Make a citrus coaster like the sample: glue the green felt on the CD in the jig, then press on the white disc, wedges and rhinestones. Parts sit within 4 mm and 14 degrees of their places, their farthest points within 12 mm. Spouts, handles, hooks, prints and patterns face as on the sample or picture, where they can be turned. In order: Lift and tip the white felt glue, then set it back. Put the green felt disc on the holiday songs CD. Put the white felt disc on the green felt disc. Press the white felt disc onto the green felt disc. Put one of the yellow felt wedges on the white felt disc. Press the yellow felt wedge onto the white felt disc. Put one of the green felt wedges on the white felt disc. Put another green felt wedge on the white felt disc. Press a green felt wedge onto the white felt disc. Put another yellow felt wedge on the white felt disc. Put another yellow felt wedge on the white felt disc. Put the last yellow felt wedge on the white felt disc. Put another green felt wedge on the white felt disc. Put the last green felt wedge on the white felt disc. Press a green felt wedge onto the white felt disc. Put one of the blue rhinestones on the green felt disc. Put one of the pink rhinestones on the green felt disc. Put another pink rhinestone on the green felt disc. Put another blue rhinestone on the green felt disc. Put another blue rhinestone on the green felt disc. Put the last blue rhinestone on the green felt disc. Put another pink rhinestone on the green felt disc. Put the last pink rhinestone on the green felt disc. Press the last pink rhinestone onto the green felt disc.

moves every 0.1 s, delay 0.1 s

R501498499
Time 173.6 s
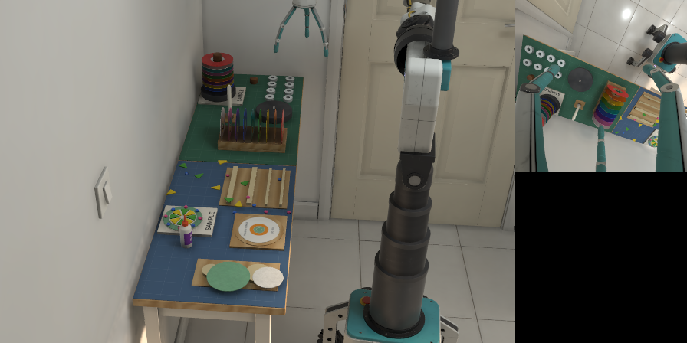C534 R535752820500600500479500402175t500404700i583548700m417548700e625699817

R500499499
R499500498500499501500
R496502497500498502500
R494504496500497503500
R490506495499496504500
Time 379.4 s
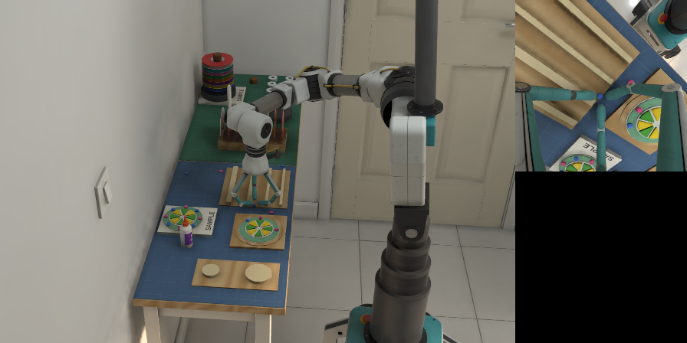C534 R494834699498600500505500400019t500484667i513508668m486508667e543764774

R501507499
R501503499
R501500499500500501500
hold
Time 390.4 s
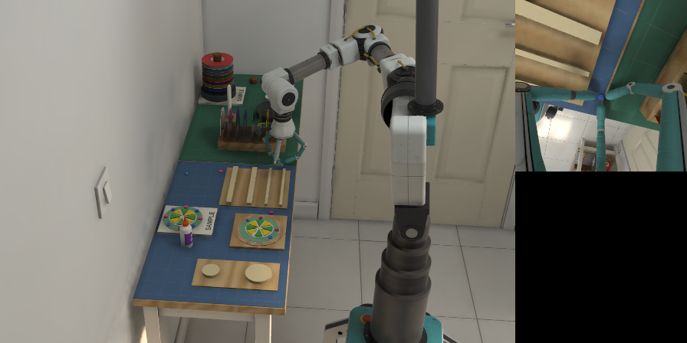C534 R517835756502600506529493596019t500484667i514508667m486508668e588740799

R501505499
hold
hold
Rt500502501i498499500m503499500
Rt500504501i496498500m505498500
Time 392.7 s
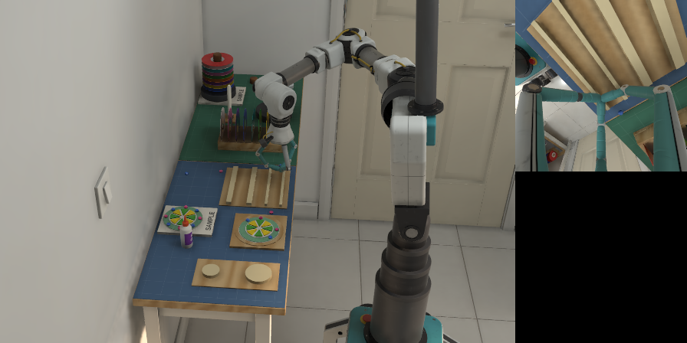C534 R514828735502600505462496592000t500495669i505503669m495503669e572741795

R498499471498475499500t500507495i491495494m510494493
R499499487499489500500t500502499i496498498m504497498
Rm504498498
Ri497498498m504498498
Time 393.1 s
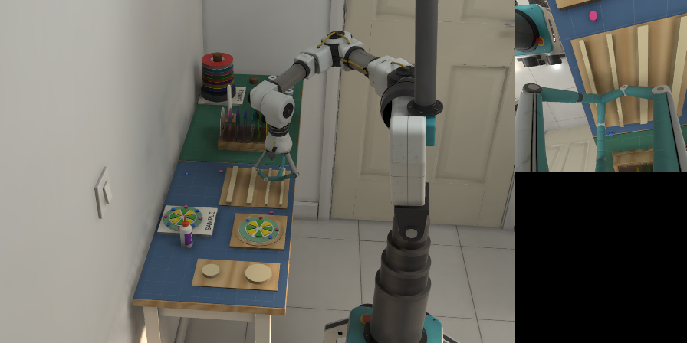C534 R513828723502600504431498572000t500495667i504503667m496503668e562742791

R501499500500502500500t500502498
R501499507500509500500t500499499i500500499m501500499
R502499515500518501500t500493500i505503500m495504500
R503499526500530502500t500489500i509506500m491506500
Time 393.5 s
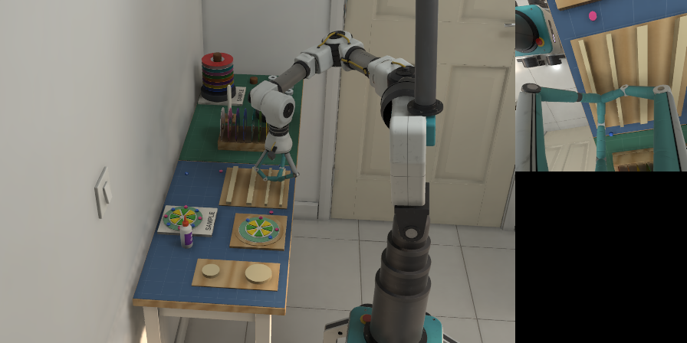C534 R513828724501600504433498575000t500494667i505503668m495503668e563742791

R504499533499538502500m491505500
R504499537499543502500
R504499538499544501500
R504499538499545501500t500501501i500499500m500499500
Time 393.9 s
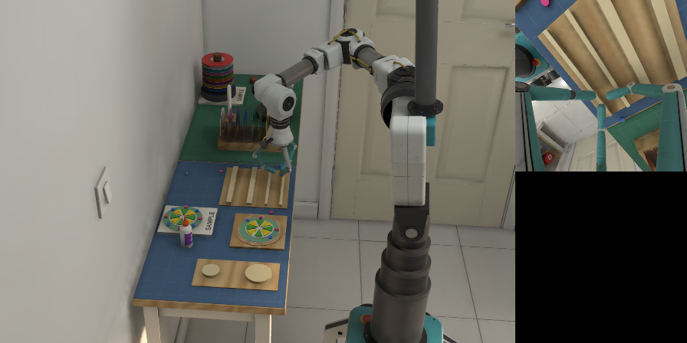C534 R514828735501600502471498596020t500483667i514509668m486509668e574741796

R503499537499544501500
R503500535499542501500t500501500
R503503531500538501500
R503507522500527501500
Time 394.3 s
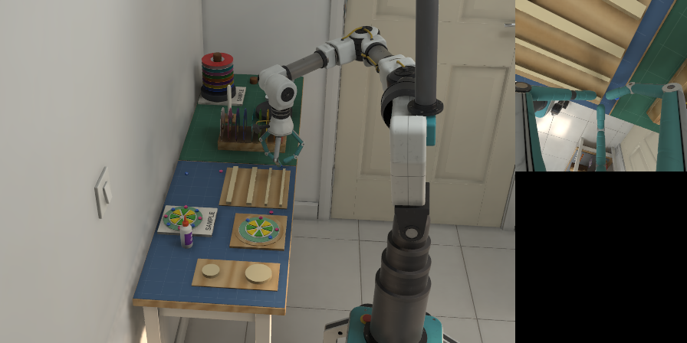C534 R515829749501600500527500596019t500484668i514508668m486508668e586741798

R502510512500515500500
R501508504500506500500e501497500
Re500497500
hold
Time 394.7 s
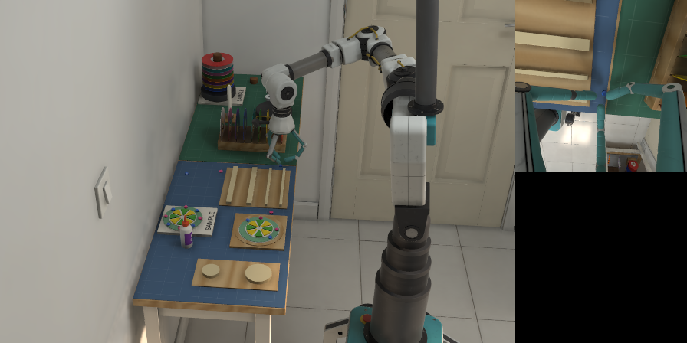C534 R516832755500600500550500586019t500484667i514508668m486508668e590740799

hold
hold
R501505501502498499500
R502510503504497498500
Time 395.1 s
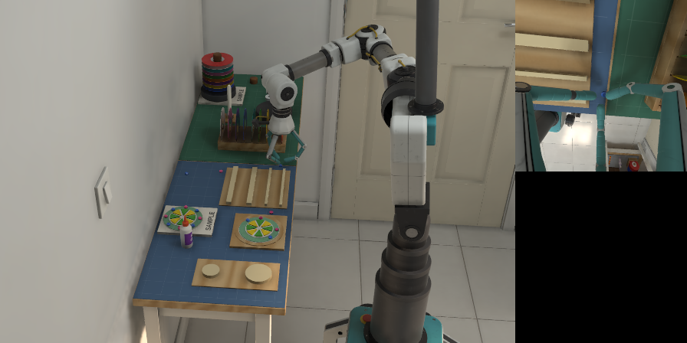C534 R515832755500600500551500586019t500484667i514508668m486508668e590740799

R502513503504497498500
R501511501
R501507500
hold
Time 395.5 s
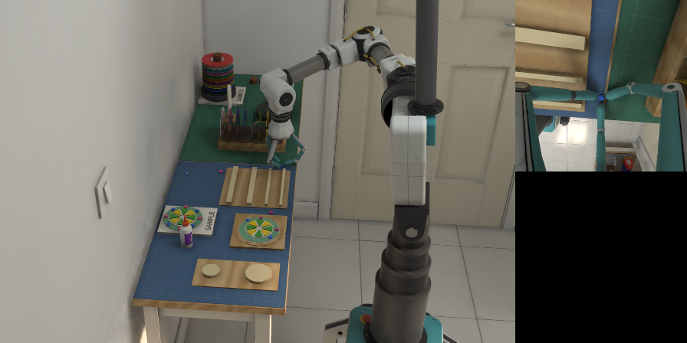C534 R516837756502600504548496588019t500484667i514508668m486508668e588741798

hold
hold
Rt500504501i495498500m505498500
hold
Rt500504501i495498500m505497500
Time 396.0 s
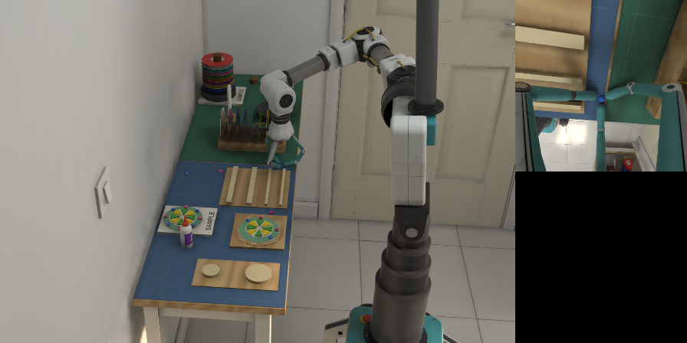C534 R516837756502600504548496588017t500485667i513507668m487507668e588741798

Rt500505500i496497500m505497500
Rt500505500i496497500m505497500
Rt500500499i499499500m502499499
Rt500503497i495497496m506497496
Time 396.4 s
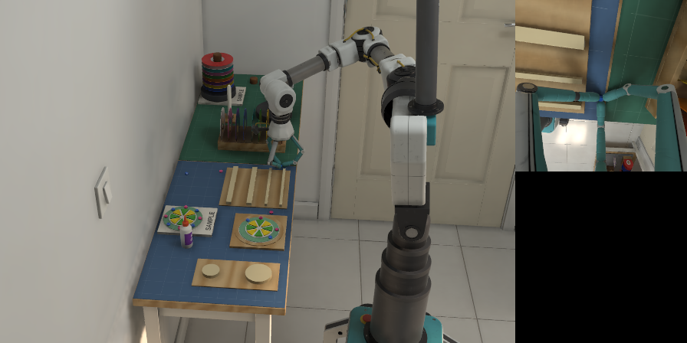C534 R516837756502600504548496588007t500491668i509505668m492505669e588741798

hold
Rm505498497
hold
Rt500502499
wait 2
Rt500501500i497499499m503499499
Rt500501500i499500500m501500500
Rt500499500i501500500m499500500
Rt500498500i502501500m498501500
Rt500497500i503501500m497501500
Rm498501500
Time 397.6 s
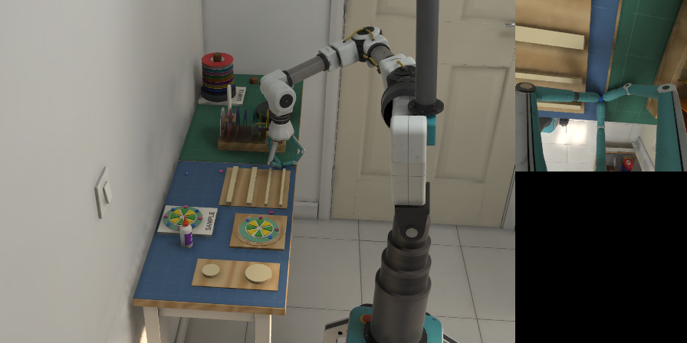C534 R516837756502600504548496588009t500489666i510505667m491505667e588741798

hold
Rt500499500
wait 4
R501498499
hold
Rm499501500
Rt500500501
Ri500501500
hold
Rt500504500i496498500m504498500
hold
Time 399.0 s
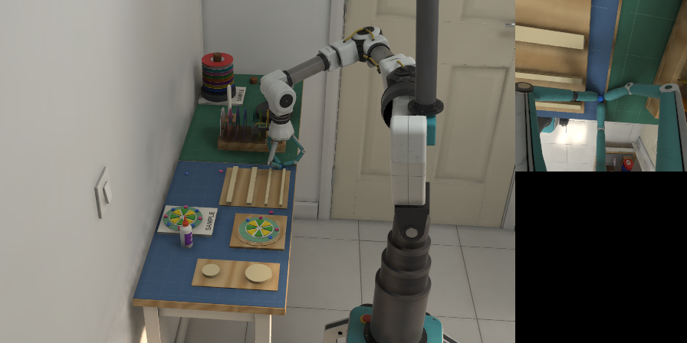C534 R516837756502600504548496588013t500487667i512507667m488506668e588741798

Rt500505500i496498500m504498500
Rt500499500i499500500m504498500
Rt500503498i495497497m505497497
Rt500504497
hold
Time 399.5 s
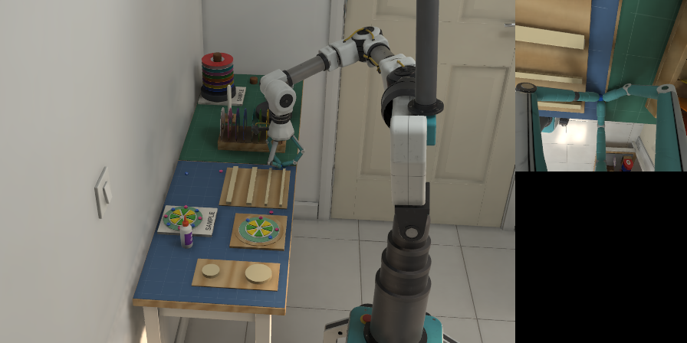C534 R516837756502600504548496588006t500490667i509505668m492504668e588741798

hold
R500489498i494497497m506497497
R500479495500499500500t500504498i493496496m506497496
R498474481500496500500t500505498m507497496
R497476464499491500500i492495495m508497495
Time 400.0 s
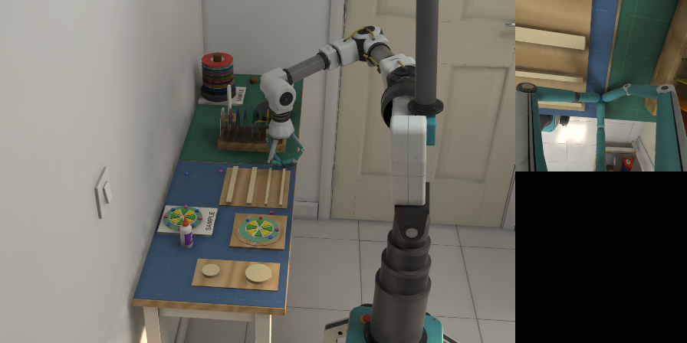C534 R516834756502600504547496588005t500491666i508505667m492504667e588741798

R495485448499487500500t500506497m509496494
R495492439499485500500i491494494m510496494
R495498435499484500500t500507496i490493493m511495493e453507486
R495499435499484500500e450505483
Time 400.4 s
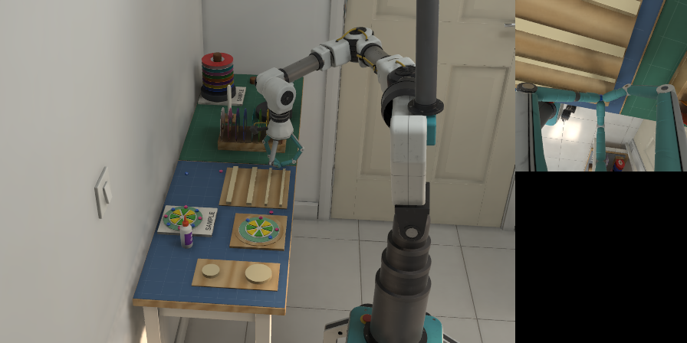C534 R514828740501600503535497594005t500491667i508505667m492504667e578742796

R494499435499484500500t500508495i489493492m512495492
R494499435499484500500t500509495i488492492m513494492
R495500435499484500500m514494491
R495500435498484500500t500510494i487491491
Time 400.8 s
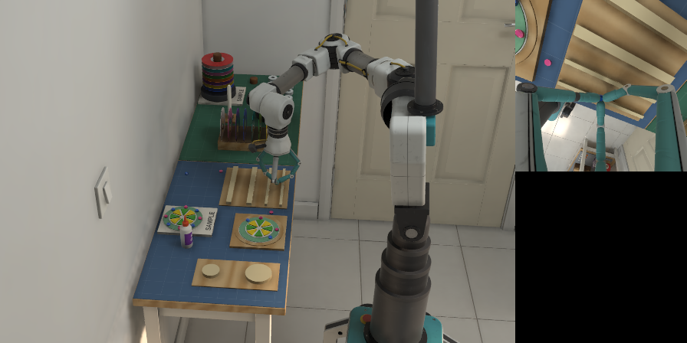C534 R511828716501600502515498599005t500491666i508505667m492504667e558744789

R495499435498484501500i486491490m515493490
R495499436499484501500t500511494i485490490m516493489e453506460
R495499439499485501500e456504458
R495500444499487501500t500512493i484489489m518492488
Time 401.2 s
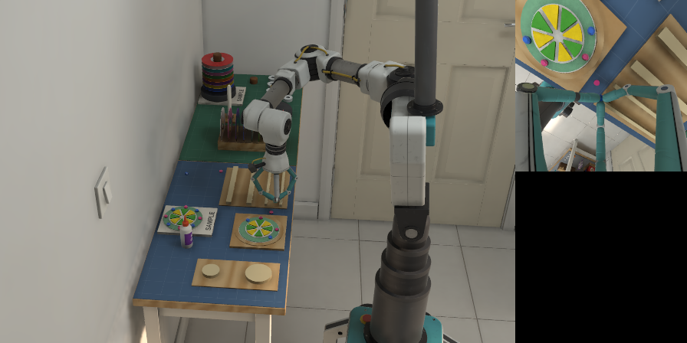C534 R509829693500600501494499600005t500491666i508505667m492504667e538748775

R497507460499490500500
R498512477t500513492i483488488m519492487
R500514491i482488487m520491486
R500511497t500514491i482487486m521491485
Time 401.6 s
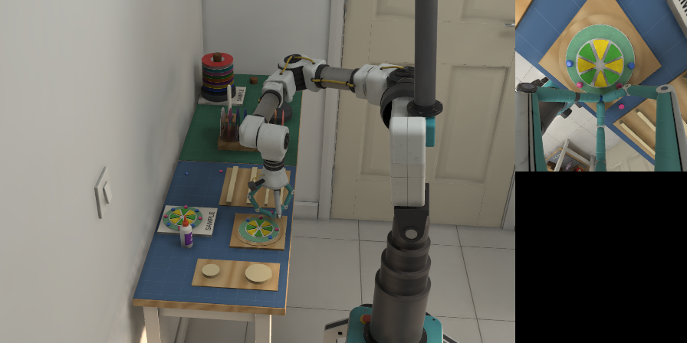C534 R507831677500600501481499598005t500491666i508505667m492504667e527750763

R501507499
Rt500515490i480487485m522491484
hold
Rt500516490i479486484m524490483
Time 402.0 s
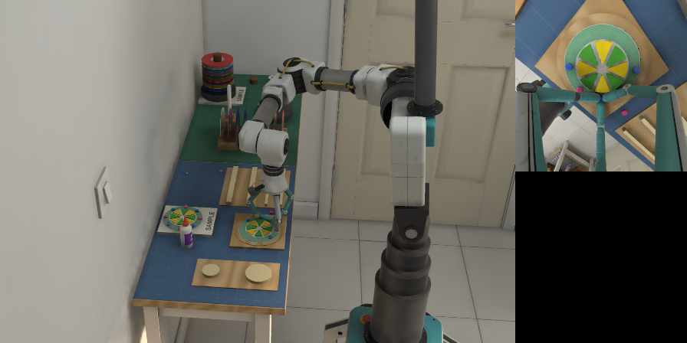C534 R507834676500600500481500598005t500491666i508505667m492504667e527752762

hold
Rt500513492i483488488m519492487
Rt500504498i494496497m507497497
Rt500499500i500500501m500500501
Rt500498500i501501500m499501500
Ri502501500m498501500
hold
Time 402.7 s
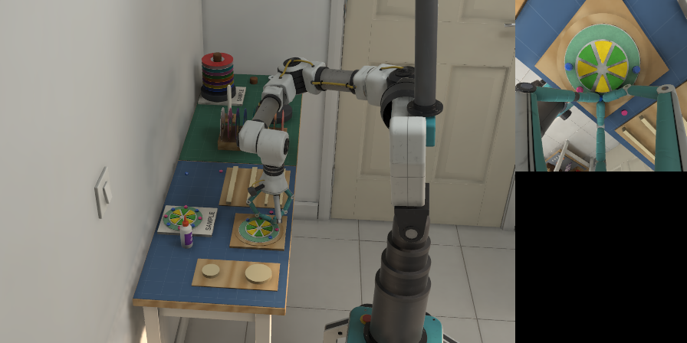C534 R507834676500600500481500598007t500490666i508506667m492504667e527752762

R501498499t500499500
R501494499
R500490499500499501500
R497491496497499505500t500500501m499501500
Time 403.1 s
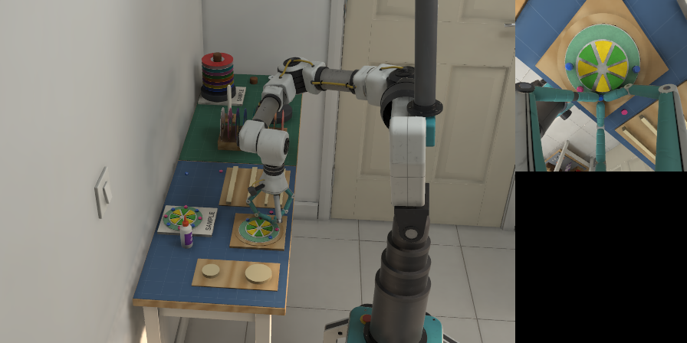C534 R507833676500600500481500598010t500489666i510506667m490505667e527751762

R495495493494500508500
R495501494494500507500t500499501i501500500
R498505496
R500505498
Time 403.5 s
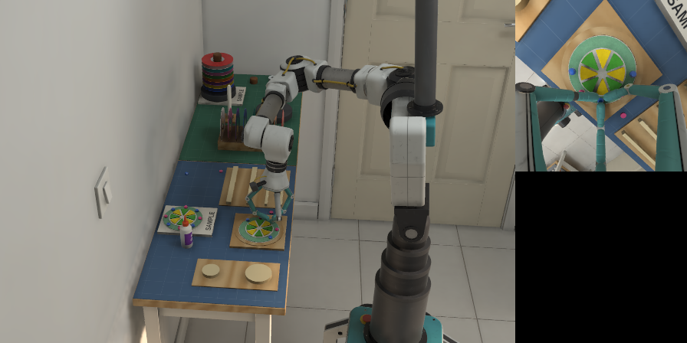C534 R505832674492600494480504598011t500488667i510506667m489506667e529751765

hold
R500496499
R500492499m499501502
R500492499m499501502
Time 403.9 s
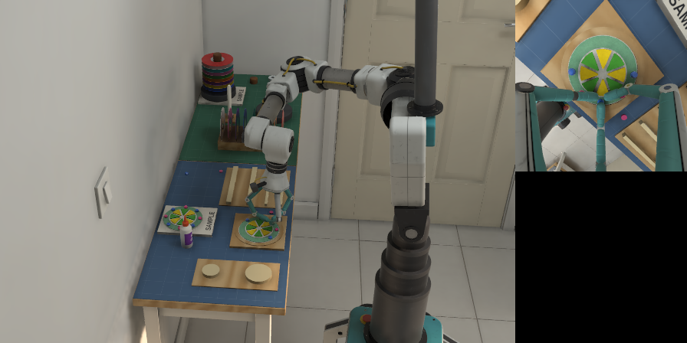C534 R505833674492599494480504598011t500488667i510506667m489506667e529752765

hold
hold
hold
R498493502500499500500t500497500i503501500m498501499
R494488507500496500500t500496500m497502499
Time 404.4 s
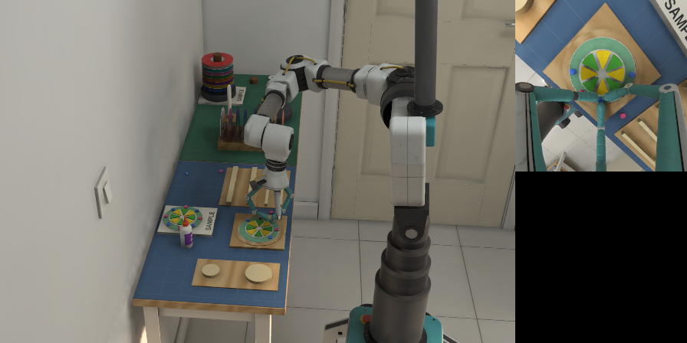C534 R505831674492599494480504598012t500488667i510506667m489506668e529751765

R482489519501490500500i503501500
R470495531502485500500i501501500m499501500
R462498539503481500500
R460499541503479500500
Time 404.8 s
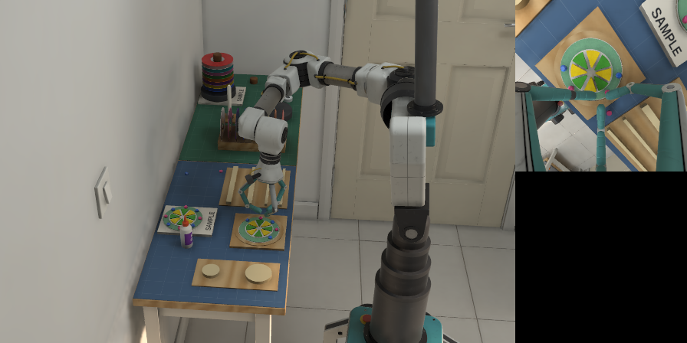C534 R499828681493600494469504595019t500484667i514508667m486508667e532748769

R460499541503479500500
R460499540502479500500
R460499541502479500500
R460499541502478500500
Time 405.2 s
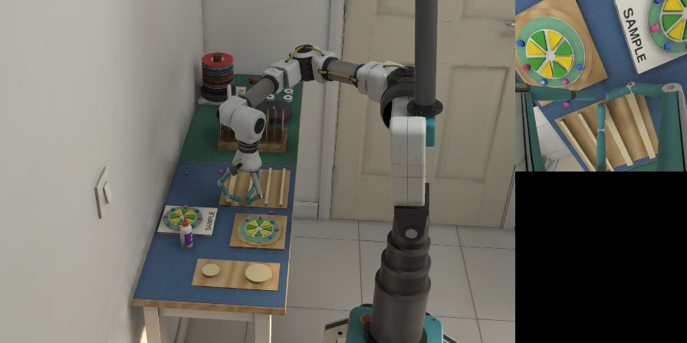C534 R484828696495600495446501584019t500484667i514508667m486508667e536746773

R460499541503478500500
R460499541503479500500e499495499
R460499540502479500500e496495497
R460499540502479500500
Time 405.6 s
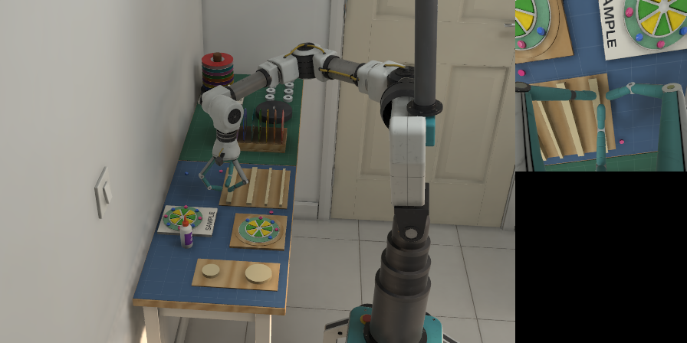C534 R469828712497600497425500566019t500484667i514508667m486508667e537744774

R461499540502478500500
R460499541502478500500
R461498541502479500500
R461499540502479500500
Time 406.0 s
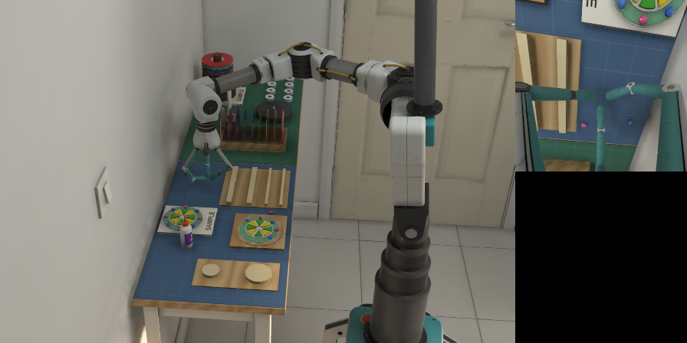C534 R455829727499600498410500544019t500484667i514508667m486508667e534743771

R463501537502480500500
R468503532502482500500
R479507522501488500500
R490509511501494501500
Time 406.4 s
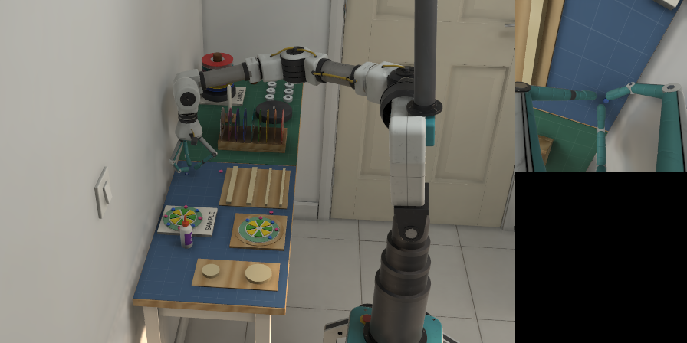C534 R441829742500600499402500520019t500484667i514508667m486508667e527744764

R497507503
R500503500
hold
hold
